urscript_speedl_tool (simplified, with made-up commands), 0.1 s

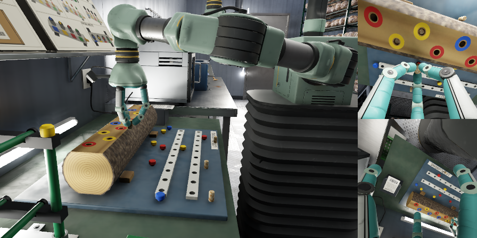R 134 -7 1072, 0 100 0, -10 0 -100, 142, tips 0 -82 147, 71 41 147, -71 41 147. L -127 181 654, 1 100 0, -63 0 78, 7, tips 0 11 147, 10 -5 147, -11 -6 147. Base. Camera 331, 1 26 97, 100 -2 0

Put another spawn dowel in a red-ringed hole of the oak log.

right: speedl(in_tool([0.000, 0.000, 0.000, 0.00, 0.00, 0.00]), a=5)
right: rq_move(0)
right: set_thumb([0.000, 0.000, 0.000])
right: set_index([0.000, 0.000, 0.000])
right: set_middle([0.000, 0.000, 0.000])
left: speedl(in_tool([0.006, 0.101, -0.007, 0.00, -0.02, 0.22]), a=5)
left: rq_move(255)
left: set_thumb([0.000, 0.000, 0.000])
left: set_index([0.000, 0.000, 0.000])
left: set_middle([0.000, 0.000, 0.000])
set_base([0.000, 0.000, 0.00])
